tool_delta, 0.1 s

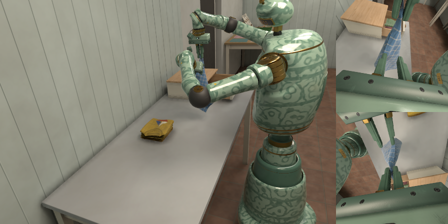R 152 349 1426, 3 100 6, -90 0 43, 8. L 129 427 1370, 36 57 74, 89 2 -45, 26. Base. Camera 1558, -4 43 90, 100 9 0

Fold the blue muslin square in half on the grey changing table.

R500500500500500500497 L472500486499500501499 B500500500
